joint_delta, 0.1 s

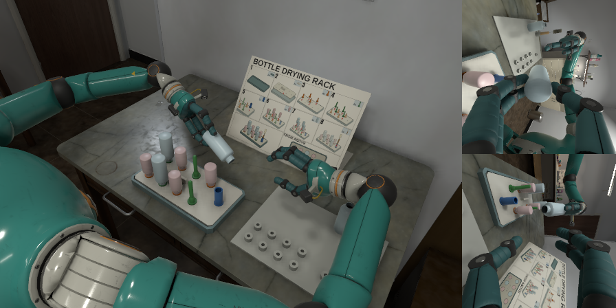R joints 53 68 -8 79 137 -85 -74, 529 -267 960, 3 95 -30, 2 30 95, 54, tips 0 -36 146, 12 35 147, -12 34 147. L joints 89 49 -49 92 -57 55 -59, 513 -68 979, -14 -90 -41, -19 -39 90, 32, tips 0 25 145, 12 -24 147, -12 -23 146. Torso joints 390. Base. Camera -6 -512 1508, 61 44 -66, 60 -80 1

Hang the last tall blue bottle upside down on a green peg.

R581538441447413441508501t500500500i500500500m500500500 L585508454478462589522485t500485495i500512497m500511497
